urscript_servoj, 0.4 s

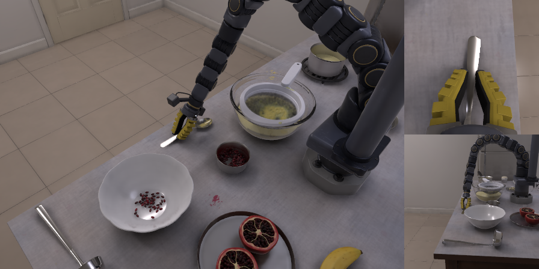R joints -27 21 18 25 59 7 35, 389 219 22, 6 57 -82, 99 -14 -2, 6. Camera -99 619 651, 49 -50 -71, -70 -71 2
servoj([-0.4679, 0.3651, 0.3153, 0.4405, 1.0368, 0.1303, 0.6047])
rq_move(238)

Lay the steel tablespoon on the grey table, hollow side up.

rq_move(125)
